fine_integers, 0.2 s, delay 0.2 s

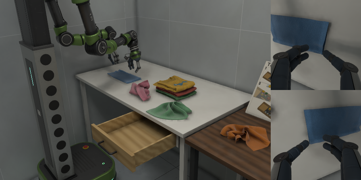R 505 -85 874, 8 29 -95, 0 96 29, 33, tips 0 -25 146, 12 24 147, -12 24 147. L 504 168 874, 8 -30 -95, 0 95 -30, 33, tips 0 26 146, 12 -25 146, -12 -24 147. Base. Camera -584 -1572 1479, 55 74 -38, 79 -61 -5
50464,-8516,87393,151,30294,4540,3264,0,-2534,14578,1152,2450,14667,-1151,2431,14664,50429,16791,87375,-236,30260,-4593,3298,0,2554,14598,1152,-2463,14633,-1152,-2444,14651,0,0,0

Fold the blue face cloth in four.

50356,-8309,86728,143,30323,4406,3214,0,-2525,14582,1152,2350,14667,-1151,2500,14672,50342,16649,86729,-229,30290,-4463,3215,0,2545,14602,1151,-2448,14638,-1151,-2430,14656,-11,-8,0
